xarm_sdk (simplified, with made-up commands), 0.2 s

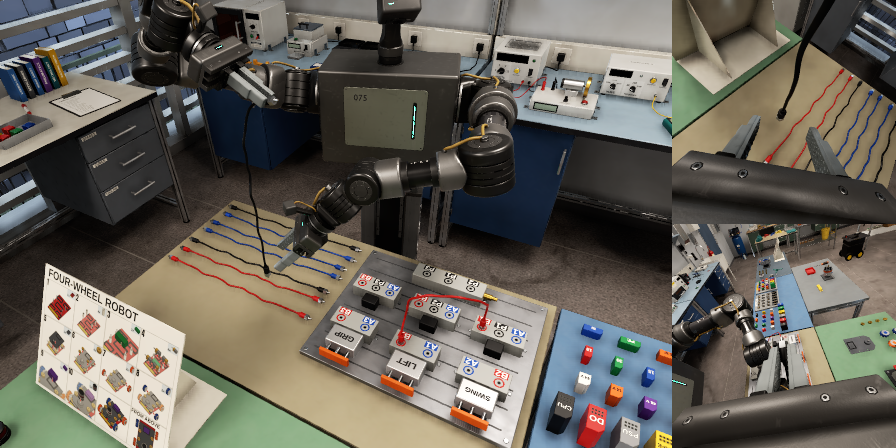R 532 -156 623, 24 83 -50, 96 -28 0, 11. L 500 -182 219, 17 -68 -71, -97 -24 0, 64. Base. Camera 1236 155 940, -75 -21 -62, -23 97 -4
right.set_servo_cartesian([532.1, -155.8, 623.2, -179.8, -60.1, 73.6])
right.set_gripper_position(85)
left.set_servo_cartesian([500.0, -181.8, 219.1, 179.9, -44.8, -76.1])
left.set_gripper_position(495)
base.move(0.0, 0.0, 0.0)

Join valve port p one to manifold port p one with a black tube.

right.set_servo_cartesian([532.1, -156.0, 623.2, -179.8, -60.1, 73.6])
right.set_gripper_position(0)
left.set_servo_cartesian([501.5, -185.9, 214.9, 179.9, -44.8, -76.1])
left.set_gripper_position(387)
